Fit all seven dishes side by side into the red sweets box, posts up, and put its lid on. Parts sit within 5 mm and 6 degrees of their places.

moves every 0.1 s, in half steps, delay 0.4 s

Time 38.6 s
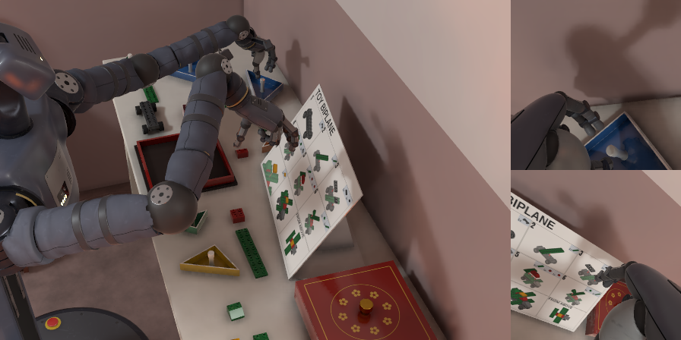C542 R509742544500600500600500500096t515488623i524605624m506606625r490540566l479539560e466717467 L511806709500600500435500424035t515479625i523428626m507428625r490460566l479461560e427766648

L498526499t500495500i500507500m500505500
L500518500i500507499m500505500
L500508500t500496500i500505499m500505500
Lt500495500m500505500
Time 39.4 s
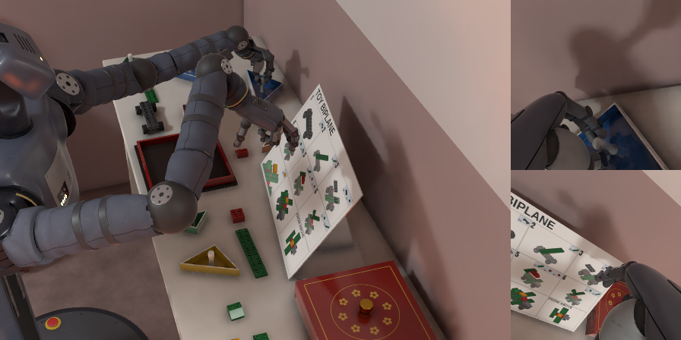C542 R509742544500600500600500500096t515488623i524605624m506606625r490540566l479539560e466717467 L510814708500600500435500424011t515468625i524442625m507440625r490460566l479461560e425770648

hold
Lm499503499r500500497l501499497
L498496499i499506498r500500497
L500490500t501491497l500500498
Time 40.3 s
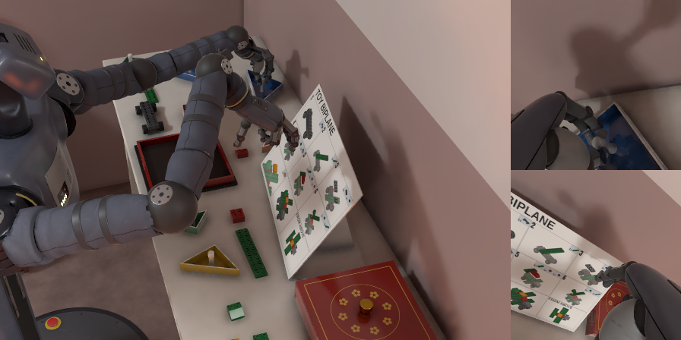C542 R509743544500600500600500500096t515488623i524605624m506606625r490540566l479539560e466717467 L510813708500600500435500424007t515465624i524443625m506443624r490460561l479460555e425769648

L495422468499510502500r500499498l500499498
L489436440500518500500
L484454416500526500500r500499499
L481476401498530499500
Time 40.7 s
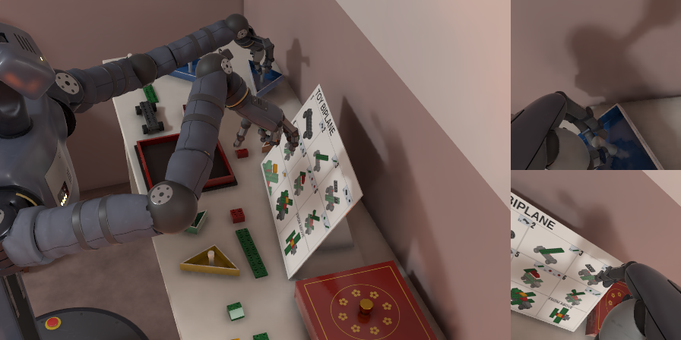C542 R509742544500600500600500500096t515488623i524605624m506606625r490540566l479539560e466717467 L510800708500600500435500424007t514465624i524444626m506443625r490459558l478459552e425765650

L481492396497532501500e445508518
L481500396499532502500t503487496r499498499
L482500395497532501500
L482500395497534501500
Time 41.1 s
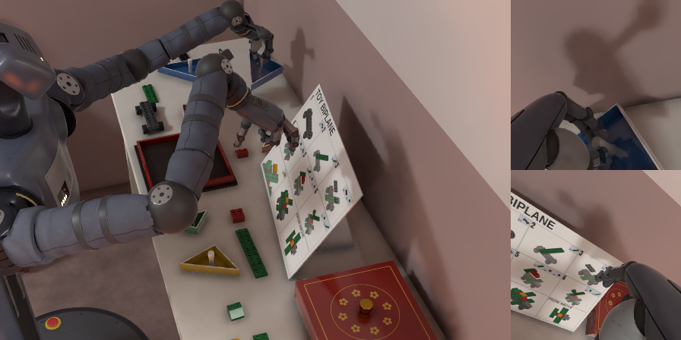C542 R509742544500600500600500500096t515488623i524605624m506606625r490540566l479539560e466717467 L507788693500600501424501435006t514465624i524444625m506443625r490458556l478458551e415766654

L481498396498534499500
L481498396498532499500
L482500395497532501500
L484500396497532501500
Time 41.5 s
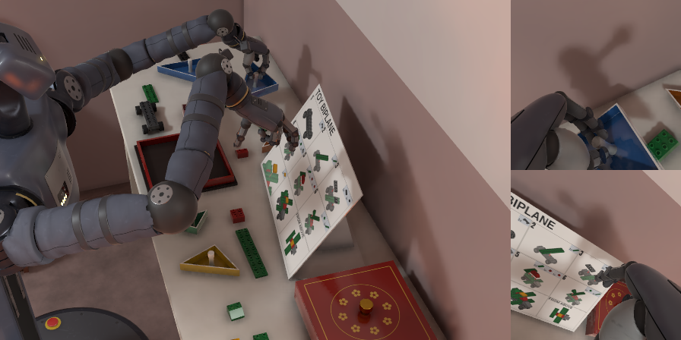C542 R509743544500600500600500500096t515488623i524605624m506606625r490540566l479539560e466717467 L503788671500600500411500454006t515465624i524444625m506443625r490457555l478458551e406767656

L483500397500532500500
L482502399500532500500
L484504407497530501500
L488504430497522501500
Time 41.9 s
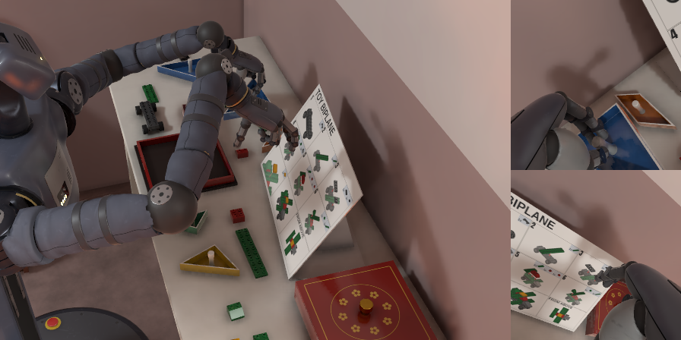C542 R509742544500600500600500500096t515488623i524605624m506606625r490540566l479539560e466717467 L499787649500600500403500477006t515465624i524444625m506443625r490457555l478458550e402769656

L493506455500514500500
L495504479
L498500495
Lt502488496i498509496m500504498
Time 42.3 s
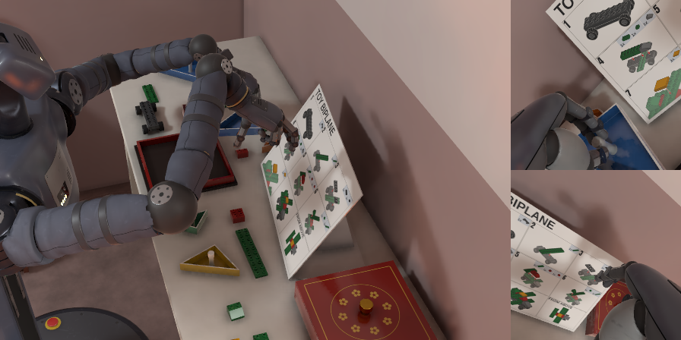C542 R509742544500600500600500500096t515488623i524605624m506606625r490540566l479539560e466717467 L496788630500600500400500497006t515465624i524444625m506443625r490457555l478458550e403771655

hold
hold
R498490499e500492500 L500490500e500492500
R498476499e500476500 L500474500e500476500
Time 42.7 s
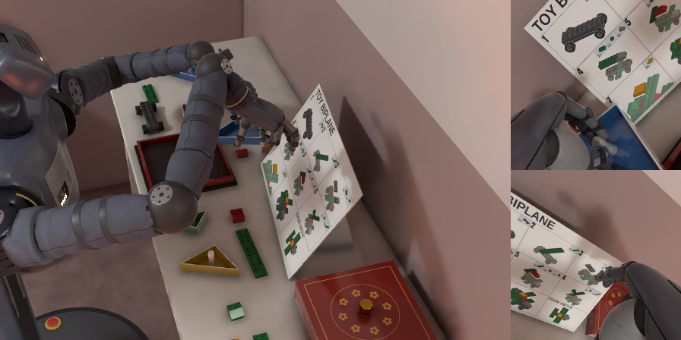C542 R509742544500600500600500500096t515488623i524605624m506606625r490540566l479539560e466717467 L495789624500600500400500504006t515465624i524444625m506443625r490457555l478458550e403772655

R498460499e500462500 L498460499e500462500
R498450499e499454502 L498450499e502454501
R498446499e499452502 L498444499e504452502
R500454500e500456500 L500450500e502456501
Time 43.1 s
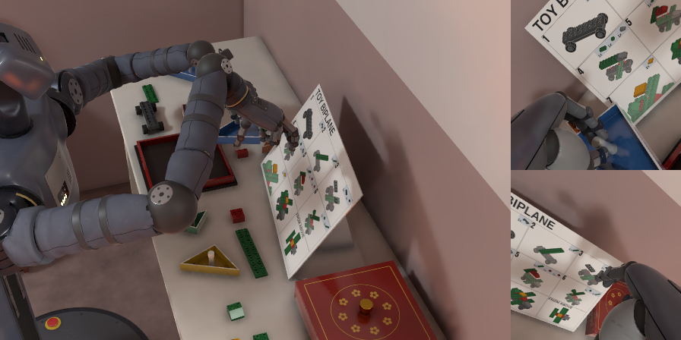C542 R509741544500600500600500500096t515488623i524605624m506606625r490540566l479539560e466714467 L495788624500600500400500503006t515465624i524444625m506443624r490457555l478458550e403770655

R501456498e500456500 L500454500e502458501
R501460498e500460500 L500460500e500460500
R501462498e500462500 L498460499e500460500
R498462499e500462500 L499460497e500462500
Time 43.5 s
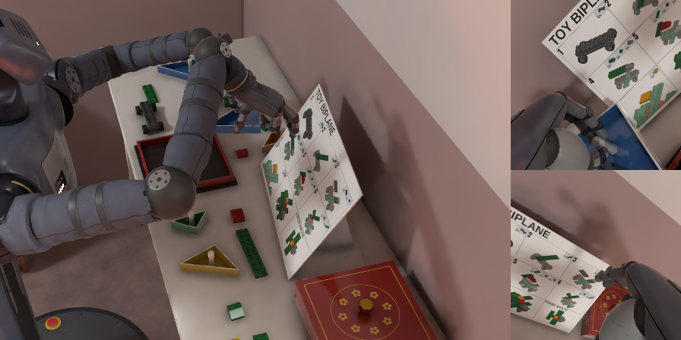C542 R509730544500600500600500500096t515488623i524605624m506606625r490540566l479539560e466704468 L495777624500600500400500503006t515465624i524444625m506443624r490457555l478458550e404760655

R498468499e501464498 L501466498e498464499
R498482499e502474496 L500480500e494472499
hold
R500500500
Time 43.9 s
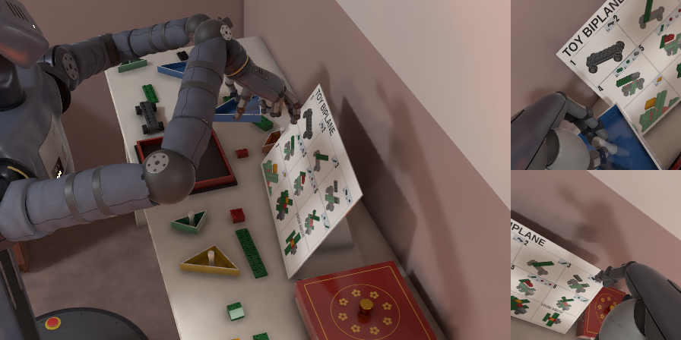C542 R509723544500600500600500500096t515488623i524605624m506606625r490540566l479539560e466698468 L495769624500600500400500503006t515465624i524444625m506443624r490457555l478458550e404754655

hold
Lt503487496m500503499
hold
B501500505
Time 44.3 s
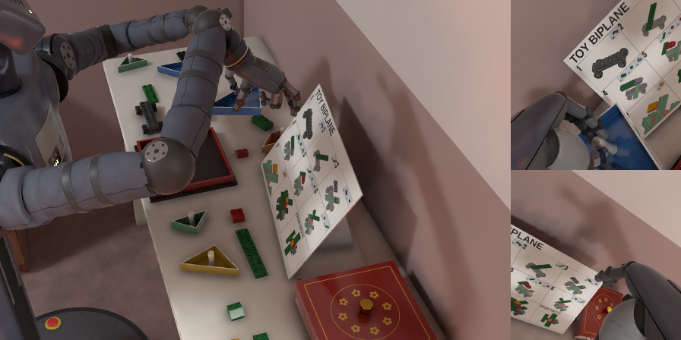C542 R509718543500600500600500500096t515488623i524605624m506606625r490540566l479539560e466692467 L495765624500600500400500503006t515465624i524444625m506443624r490457555l478458550e403748655

B503500518
B505500536
R500500504 L498500504 B508500551
L497500505 B509501561
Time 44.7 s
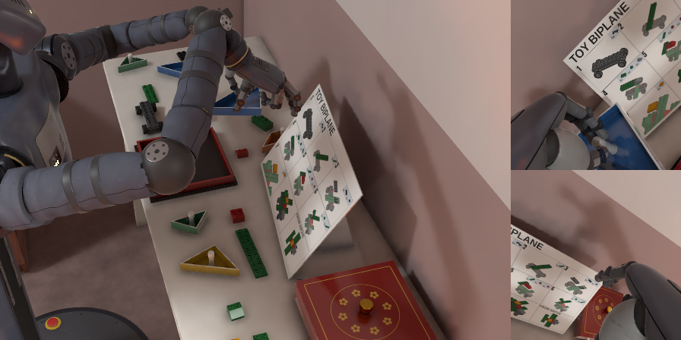C542 R509718544500600500600500500096t515488623i524605624m506606625r490540566l479539560e466692467 L495765624500600500400500503007t515465624i524444625m506443625r490457555l478458551e403748655

R499498506 B510501566
L497498501 B510501564
B509501557
R500500496 B507500545
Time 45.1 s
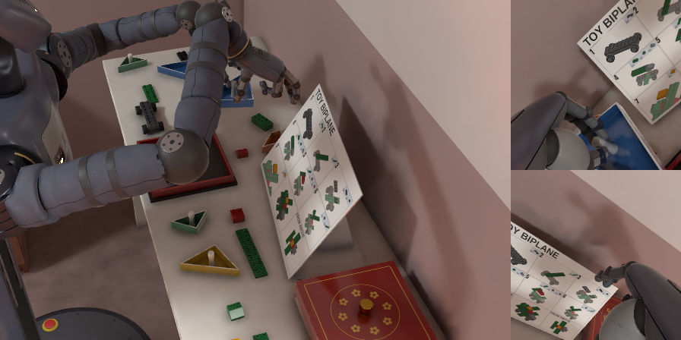C542 R508718556500600500600500509096t515488623i524605624m506606625r490540566l479539560e473692477 L487765635500600500400500494007t515465624i524444625m506443625r490457555l478458551e393748657

L502496496 B504500529
R501498494 B502500512
R502498492 L503496495500500500500
hold
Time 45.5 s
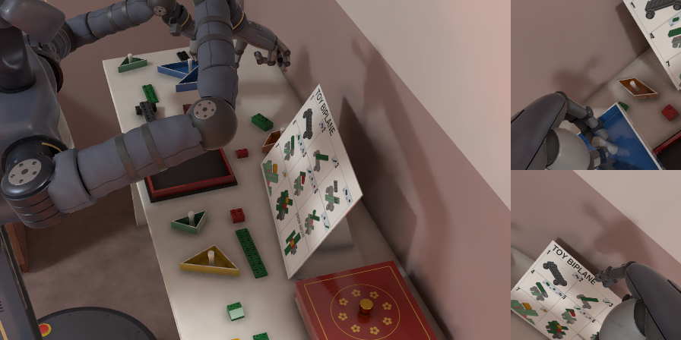C542 R503718586500600500596500530096t515488623i524605624m506606625r490540566l479539560e486692502 L466765659500600500404500473007t515465624i524444625m506443625r490457555l478458550e367748660

hold
hold
hold
L497502494500504500500
